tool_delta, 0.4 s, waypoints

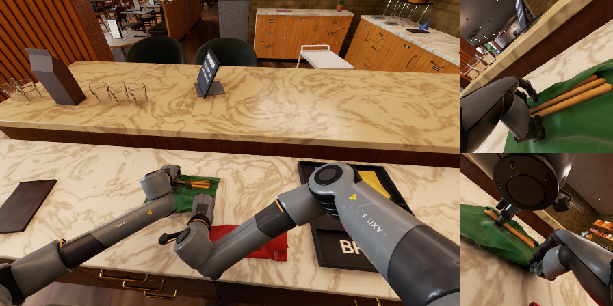R -93 611 320, 3 92 38, 8 -38 92, 0, tips 16 39 124, 24 51 125, 6 51 125, -13 48 121. L -220 628 439, -2 99 13, 15 13 -98, 15, tips 17 -24 108, 26 -68 109, 6 -44 75, -13 -40 66. Base. Head 6 46. Camera 644, 0 72 70, 100 0 0

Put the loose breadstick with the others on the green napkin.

R500500500500500500501t504527488i499484493m500492496r499501500 L500499494500500500499t500500500i500500500m500500500r500500500 B500500500
